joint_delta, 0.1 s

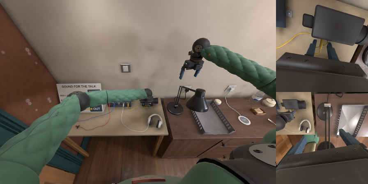R joints 41 74 -33 115 -98 103 -146, 641 -521 447, 0 0 -100, 0 -100 0, 110. L joints 68 1 -103 75 56 -67 71, 753 -252 73, 24 -5 -97, -22 -97 0, 35. Torso joints 913. Base. Camera 145 -29 875, 69 -17 -70, -24 -97 0

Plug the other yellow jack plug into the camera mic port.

R500499499499499500500500 L520527506556506477516530 B500500500
